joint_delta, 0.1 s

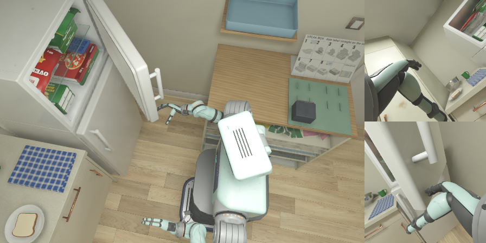R joints -24 13 10 140 39 -55 86, 360 -292 1135, 69 60 -41, 66 -76 0, 81, tips 13 -11 103, 18 88 105, 4 89 106. L joints 1 64 -65 137 73 91 -101, 314 229 1115, 88 1 -47, -47 0 -88, 81, tips 13 26 94, 17 -104 94, 4 -104 95. Torso joints 439. Base. Camera 160 263 2250, 7 -43 -90, -99 -14 -1

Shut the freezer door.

R585496456455480464514499t500500501i500502499m500500500 L500501500500501500501500t500500500 B500500500
